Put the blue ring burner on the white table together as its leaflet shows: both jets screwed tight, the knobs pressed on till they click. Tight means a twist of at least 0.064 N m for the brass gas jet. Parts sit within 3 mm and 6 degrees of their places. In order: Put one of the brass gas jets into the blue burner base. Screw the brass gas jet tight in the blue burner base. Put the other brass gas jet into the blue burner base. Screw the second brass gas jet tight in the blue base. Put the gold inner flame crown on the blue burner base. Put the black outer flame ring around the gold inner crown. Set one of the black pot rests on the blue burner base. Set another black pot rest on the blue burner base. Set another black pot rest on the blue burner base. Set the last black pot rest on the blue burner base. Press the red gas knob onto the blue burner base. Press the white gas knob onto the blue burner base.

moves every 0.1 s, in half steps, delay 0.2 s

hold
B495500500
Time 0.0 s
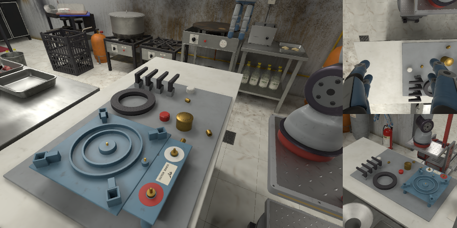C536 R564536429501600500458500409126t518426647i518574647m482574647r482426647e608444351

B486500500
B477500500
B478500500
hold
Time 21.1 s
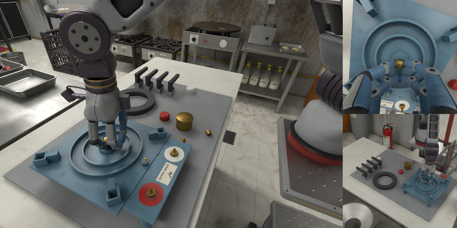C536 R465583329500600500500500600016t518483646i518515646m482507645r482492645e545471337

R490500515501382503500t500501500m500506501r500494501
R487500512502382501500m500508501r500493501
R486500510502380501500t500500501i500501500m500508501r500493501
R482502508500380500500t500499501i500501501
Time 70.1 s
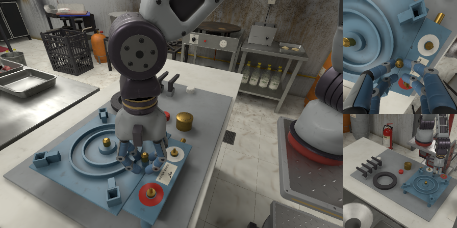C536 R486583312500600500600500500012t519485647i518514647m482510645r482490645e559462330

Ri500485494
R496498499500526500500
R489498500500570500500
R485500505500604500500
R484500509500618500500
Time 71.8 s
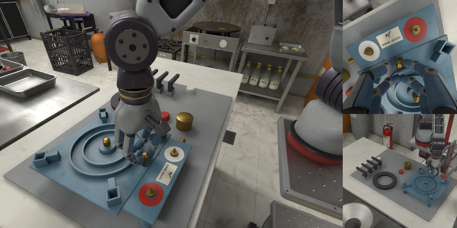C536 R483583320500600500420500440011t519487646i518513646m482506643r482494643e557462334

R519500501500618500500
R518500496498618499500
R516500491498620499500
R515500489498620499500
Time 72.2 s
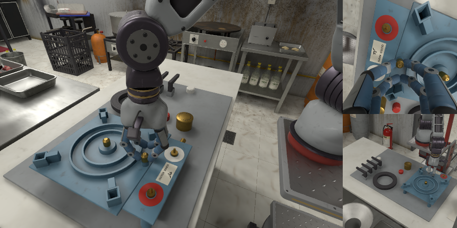C536 R487583321499600501402499518011t519487646i518514646m482506643r482494643e560461334

R512500485500620500500
R510500485498620499500
R506500483498618499500
R502500484498618499500
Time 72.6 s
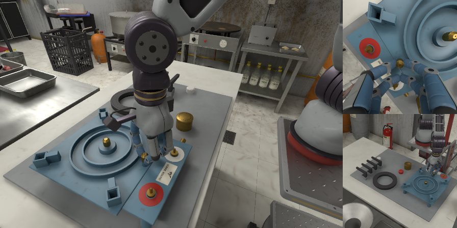C536 R490583319499600500448499585011t519487646i518514646m482506643r482494643e562460333

R498500482501620498500
R494500483501620498500
R491500484498620499500
R488500487498620499500
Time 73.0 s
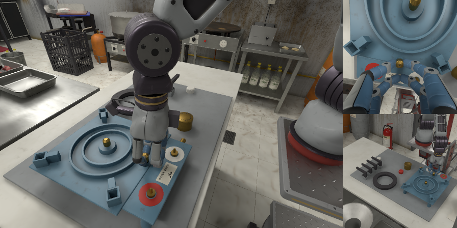C536 R490583316500600500528500596011t519486646i518513646m482506643r482494643e562460332

R490500492500594500500
R495500496500550500500
hold
hold
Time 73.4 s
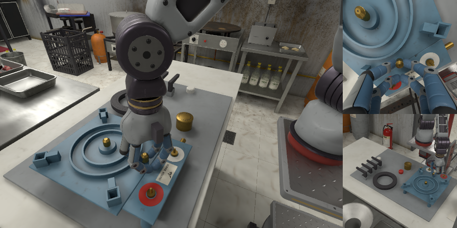C536 R488583313500600500588500548011t519486646i518513646m482506643r482494643e560461331

hold
R507500503500452500500t500506498i501492497m500496498r500504498
R512498509500406500500t500499500i500499500m500499500r500501500
R515498512502382501500i500501500m500501500r500499500
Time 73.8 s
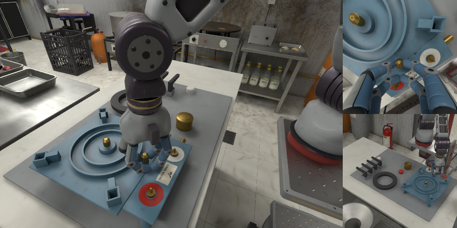C536 R488583313500600500591500542011t519486646i518513646m482506643r482494643e560461331

R510500514502382501500
R506500517500380500500t500500499i500501500m500501500r500499500
R501500520500380500500t500499500m500501500r500499500
R499498519500380500500t500497500i500502500m500502500r500498500
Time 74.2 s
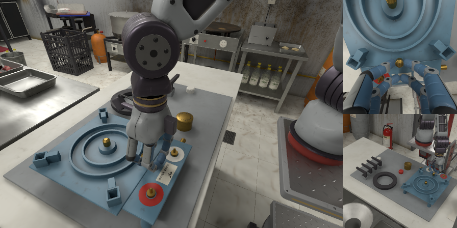C536 R490583315500600501541500591015t519484647i518515647m482507644r482493644e562460332

R496500518502382501500
R492500516500382500500t500499500
R488500515500380500500m500505502r500495502
R485500511500380500500m500507502r500493502
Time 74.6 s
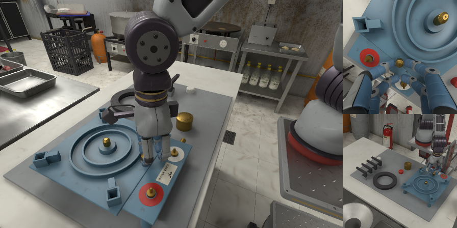C536 R490583319500600500459499591018t519482646i518517647m482509644r482491644e562460333

R485500507502380501500i500501500m500507502r500493502
R483500504502382501500
R482500502500382500500m500503501r500497501
R482500497500380500500r500498501
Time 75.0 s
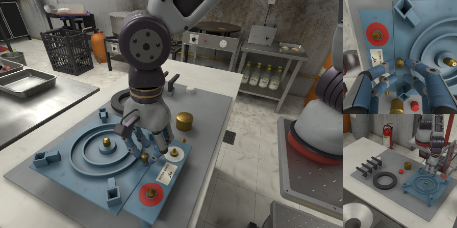C536 R487583321500600500405500531019t519482646i518517647m482515645r482485645e560461334

R483500494500380500500
R485500490500380500500
R486500486500382500500
R491500484502382501500
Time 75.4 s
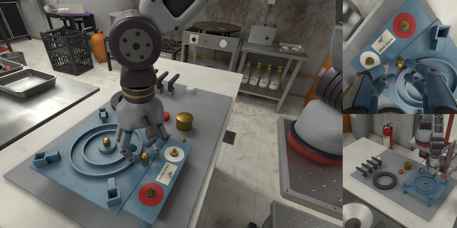C536 R484583321500600500413500450020t519482646i518518647m482517646r482483646e558462334

R494500483502382501500
R498502482500380500500
R500500483500380500500
R504500482500380500500
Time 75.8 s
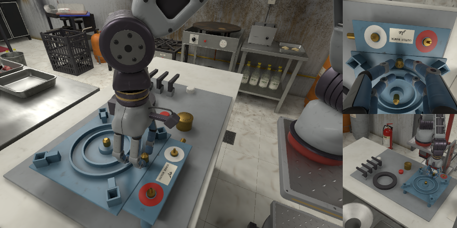C536 R482583318500600501478501402020t519482646i518518647m482517646r482482646e556463332

R506500483500382500500
R512500485500382500500
R515500489499382502500t500501500i500498500m500499500r500501500
R516500491500380500500t500505500i500495500m500496500r500505500
